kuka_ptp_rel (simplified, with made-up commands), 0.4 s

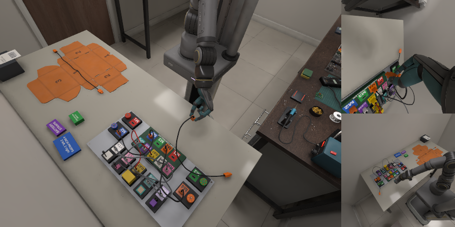R joints -20 9 21 130 -20 1 -53, 391 271 147, 64 -15 -75, -9 96 -27, 4, tips 18 27 105, 13 50 105, 6 37 53. Torso joints 580. Base. Camera 748 437 696, -45 -36 -82, -67 74 5

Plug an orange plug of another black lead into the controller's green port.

PTP_REL {A1 14.46, A2 15.54, A3 -1.69, A4 -4.35, A5 -19.81, A6 -22.42, A7 7.23}
GRIP(0.0)
SET_thumb({thumb_x -1.0, thumb_y -0.1, thumb_z 0.1})
SET_index({index_x 0.1, index_y 0.0, index_z 0.4})
